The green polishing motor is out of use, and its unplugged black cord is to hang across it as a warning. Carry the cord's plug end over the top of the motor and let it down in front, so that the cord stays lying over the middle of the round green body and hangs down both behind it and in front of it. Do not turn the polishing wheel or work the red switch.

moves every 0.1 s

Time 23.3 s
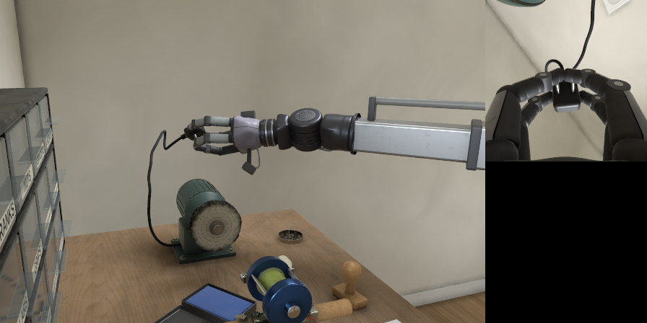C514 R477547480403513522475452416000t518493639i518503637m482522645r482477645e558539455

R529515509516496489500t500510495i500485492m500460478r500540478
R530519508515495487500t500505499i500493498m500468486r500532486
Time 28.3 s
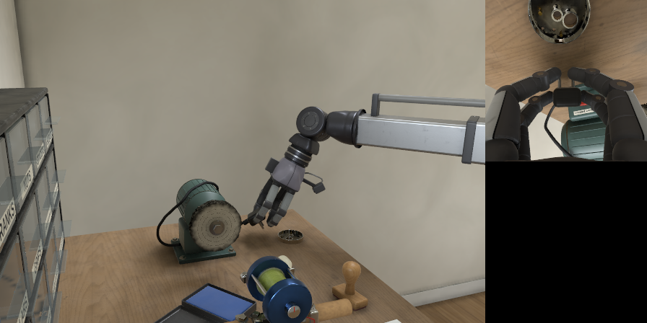C514 R513594477457590492502492400006t519487643i518509642m482524646r482477646e560539469

R483515493504500481500t500505498i500493497m500477492r500522492
R484511493503500483500t500503499i500496498
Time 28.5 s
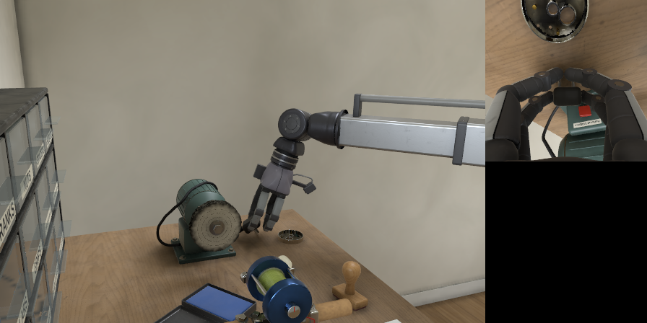C514 R510596476466594494501494400000t519490642i518506640m482524646r482477646e550539466

R489506496502500489500t500501500i500499500m500478492r500521492
Rt500499500i500501501m500480493r500520493
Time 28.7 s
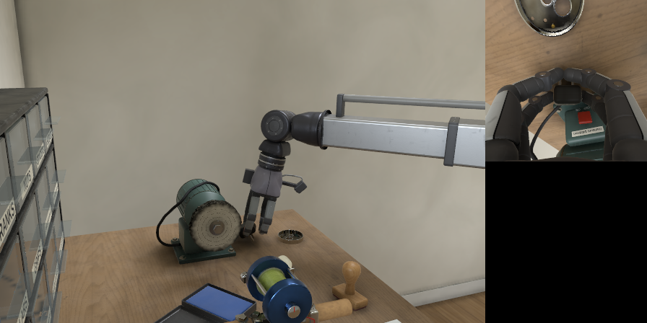C514 R507599474478597496500496400000t519491642i518505640m482524646r482477645e543539465

Rt500498500i500502501m500481493r500518494
Rt500498501i500503501m500482494r500517495
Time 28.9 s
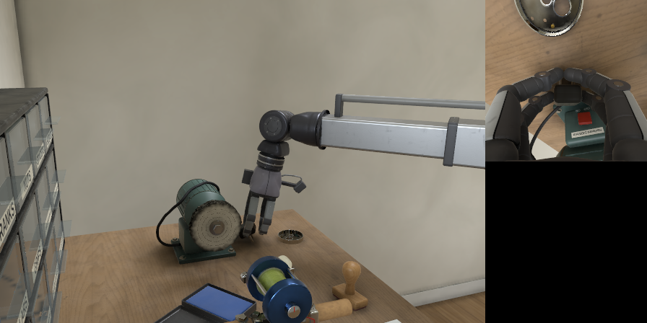C514 R508599474478598497500497400000t519490642i518505640m482524646r482477645e543539465

Rt500498501i500503501m500483494r500516495
Rt500493502i500509503m500490497r500509497
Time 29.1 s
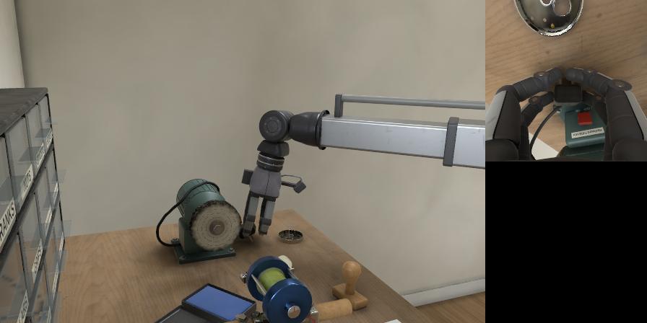C514 R508599474478598497500497400003t519488642i518507641m482524646r482477645e543539465

Rt500484503i500519505m500502499r500497500
Rt500479504i500525505m500509501r500490501
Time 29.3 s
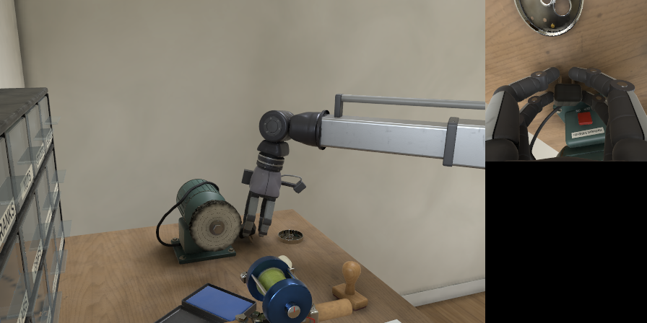C514 R507599474479598497500497400016t519482644i518514643m482525646r482476645e543539465

Rm500510500r500489501
Rm500509501r500490501
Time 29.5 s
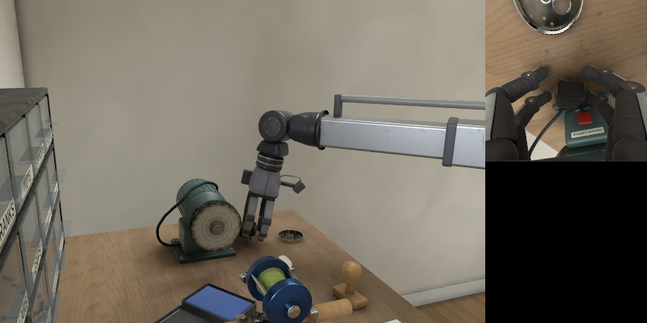C514 R507599474478598496501496400045t519469647i518529646m482530646r482470646e542539465

Rm500504500r500496500
Rr500499500
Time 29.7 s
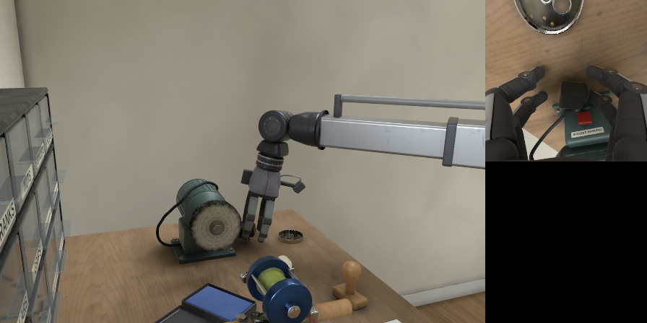C514 R507599474478598496501496400051t519466647i518533646m482534647r482465647e543539465

R500499500499500502500t500497500i500504500m500502500r500498500
R501496500498501508500t500491500i500509500m500508500r500492500
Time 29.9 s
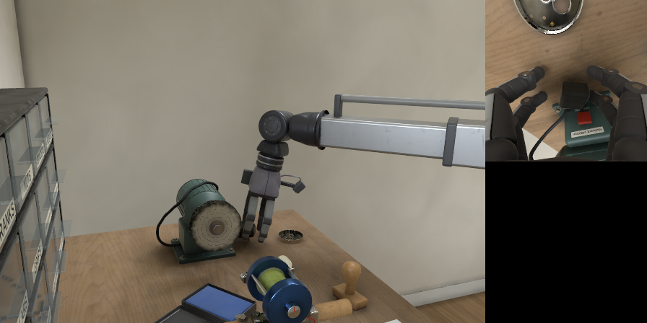C514 R507599474477597496501496400052t519466647i518534646m482535647r482465646e543539465

R502491501496502514500t500489500i500512500m500511500r500489500
R504487501495501518500i500509500m500509500
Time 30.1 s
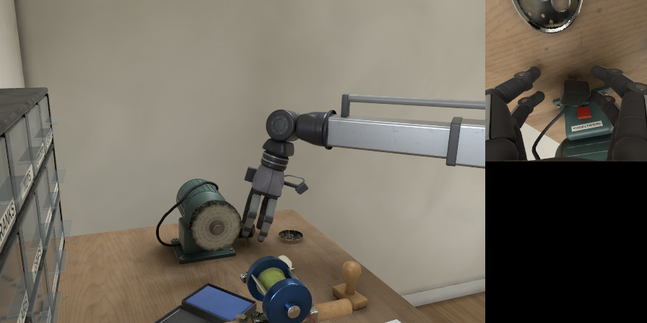C514 R507597474468595494500493400065t519459647i518540646m482541647r482460647e548539466

R505484501496500519500
R509482503497498519500
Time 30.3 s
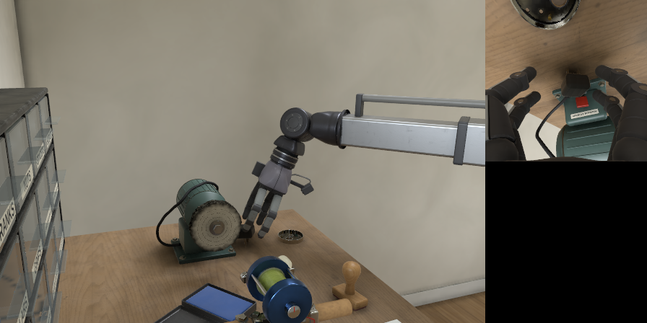C514 R507595474459591491501491400073t519456647i518544646m482544647r482456647e556539467

R513480503497496519500
R516478505498495519500
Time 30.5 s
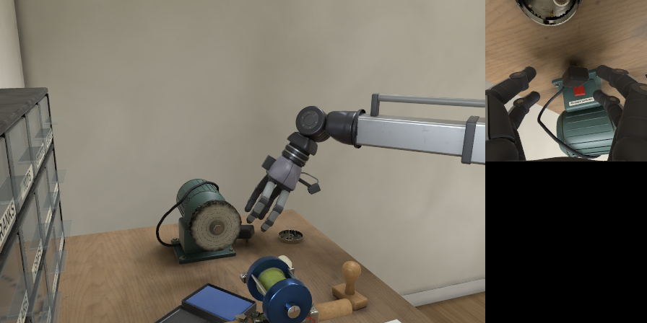C514 R509591475448585489504489401074t519455647i518545646m482545647r482455646e565539469

R519477505500493519500
R521477506502492517500
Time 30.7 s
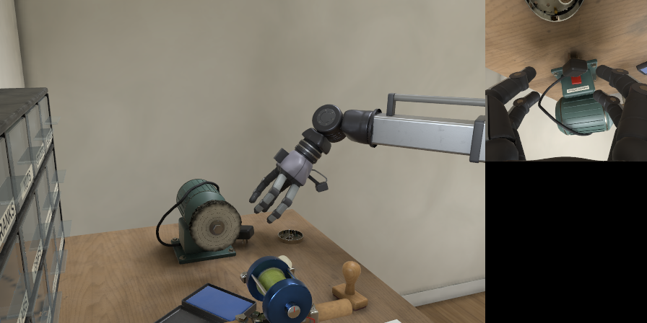C514 R513585476435575485511490401074t519455647i518545646m482545647r482455646e574539471

R523477507503492517500
R524476507503492517500
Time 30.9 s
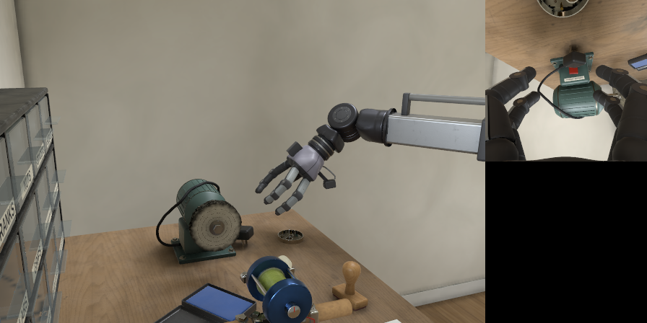C514 R518580477428567483518494402074t519455647i518545646m482545647r482455646e582539473

R523477506503493516500
R513485504502496510500
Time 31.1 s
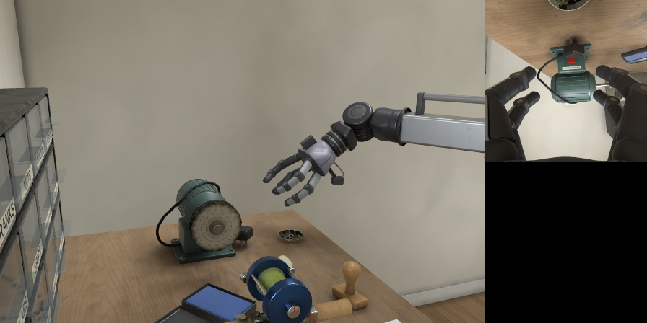C514 R523575479421558480524498403074t519455647i518545646m482545647r482455646e590539475

hold
hold
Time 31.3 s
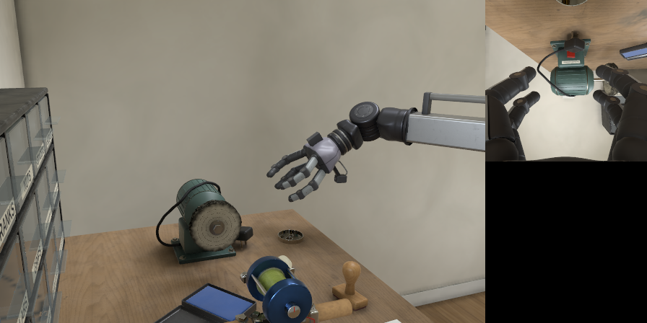C514 R524573479420556479525500403074t519455647i518545646m482545647r482455646e592539476

hold
hold
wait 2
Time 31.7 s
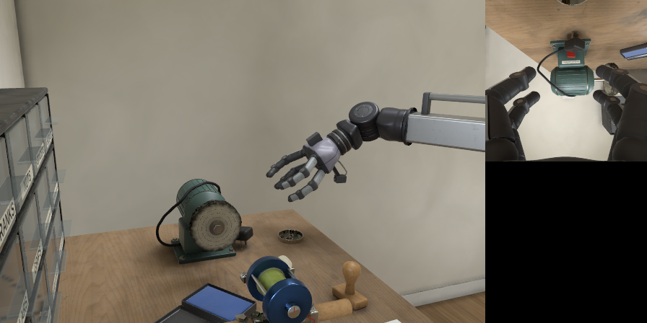C514 R524573479420556479525500403074t519455647i518545646m482545647r482455646e592539476

R501500500
hold
hold
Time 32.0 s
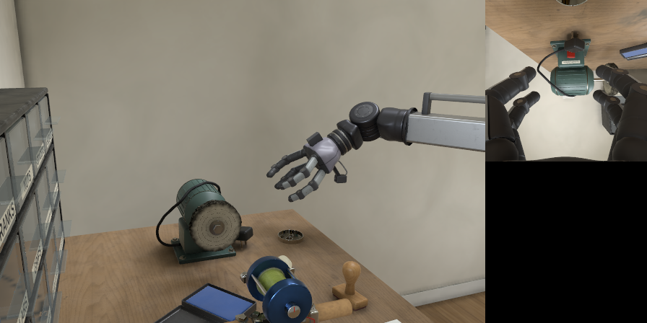C514 R524573479420556479525500403074t519455647i518545646m482545647r482455646e592539476

hold
hold
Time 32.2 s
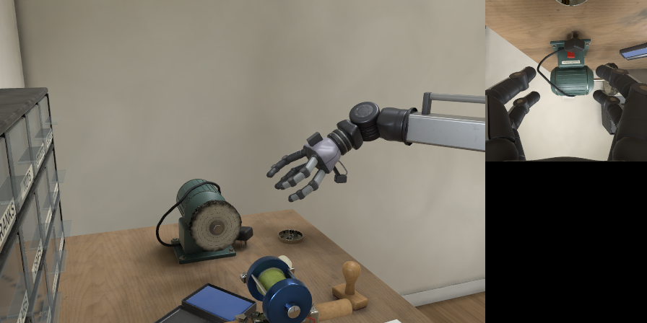C514 R524573479420556479525500403074t519455647i518545646m482545647r482455646e592539476

hold
hold
